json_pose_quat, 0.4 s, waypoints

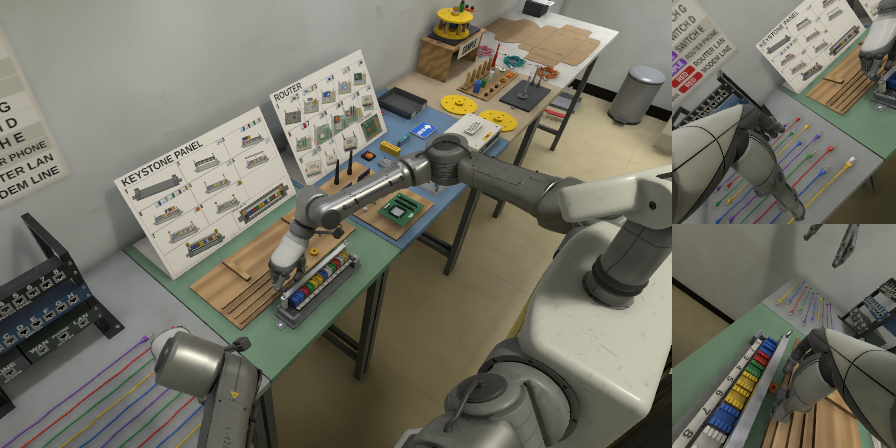R 644 49 38, 0 0 -100, 0 100 0, 13, tips 16 30 122, 18 72 123, 7 47 80, -11 43 71. L 562 397 191, -1 0 -100, -98 20 0, 104, tips 9 10 133, 25 -112 135, 6 -113 135, -11 -113 131. Base. Camera 122 562 995, 43 -57 -71, -77 -64 5
{"right": {"position": [0.644, 0.049, 0.038], "rotation": [0.002, 0.001, -1.000, 0.000], "gripper": 0.013, "thumb": [0.016, 0.030, 0.122], "index": [0.018, 0.072, 0.123], "middle": [0.007, 0.047, 0.080], "ring": [-0.011, 0.043, 0.071]}, "left": {"position": [0.562, 0.397, 0.191], "rotation": [0.003, 0.630, -0.776, -0.001], "gripper": 0.104, "thumb": [0.009, 0.010, 0.133], "index": [0.025, -0.112, 0.135], "middle": [0.006, -0.113, 0.135], "ring": [-0.011, -0.113, 0.131]}, "base": [0.000, 0.000, 0.000]}

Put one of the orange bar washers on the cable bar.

{"right": {"position": [0.645, 0.050, 0.001], "rotation": [0.000, 0.001, -1.000, 0.000], "middle": [0.006, 0.047, 0.081]}, "left": {"rotation": [0.002, 0.630, -0.776, -0.001]}}
